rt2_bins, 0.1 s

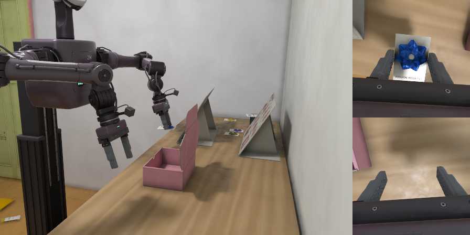R 424 -277 151, 31 -3 -95, -9 -100 0, 85. L 426 246 135, 30 2 -95, 6 -100 0, 57. Base. Camera 818 -1105 503, -24 94 -23, 97 25 2

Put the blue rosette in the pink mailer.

0 128 128 128 128 128 128 59 137 108 126 129 130 127 127 128 128 128
